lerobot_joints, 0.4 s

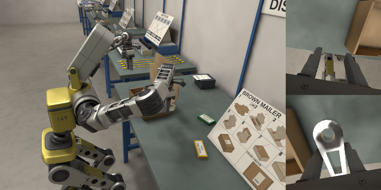R joints 129 40 -112 99 -61 91 -126, 428 -181 134, 0 -1 -100, -1 -100 1, 40. L joints 103 62 -69 96 -66 112 -136, 402 284 182, 0 -26 -97, -1 -97 26, 44. Torso joints 231. Base. Camera -36 -1000 724, 34 81 -48, 93 -38 1
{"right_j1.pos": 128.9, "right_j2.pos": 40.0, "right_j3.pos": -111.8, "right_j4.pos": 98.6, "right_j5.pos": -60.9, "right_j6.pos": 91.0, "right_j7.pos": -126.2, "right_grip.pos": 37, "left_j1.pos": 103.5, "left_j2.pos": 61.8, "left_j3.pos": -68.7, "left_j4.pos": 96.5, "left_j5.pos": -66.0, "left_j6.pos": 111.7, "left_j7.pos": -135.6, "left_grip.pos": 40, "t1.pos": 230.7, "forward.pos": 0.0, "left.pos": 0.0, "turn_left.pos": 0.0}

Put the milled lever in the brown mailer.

{"right_j1.pos": 125.5, "right_j2.pos": 24.1, "right_j3.pos": -109.0, "right_j4.pos": 90.5, "right_j5.pos": -57.9, "right_j6.pos": 87.3, "right_j7.pos": -119.6, "right_grip.pos": 25, "left_j1.pos": 103.3, "left_j2.pos": 62.0, "left_j3.pos": -68.8, "left_j4.pos": 96.6, "left_j5.pos": -66.1, "left_j6.pos": 111.6, "left_j7.pos": -135.6, "left_grip.pos": 40, "t1.pos": 231.5, "forward.pos": 0.1, "left.pos": 0.0, "turn_left.pos": 0.0}
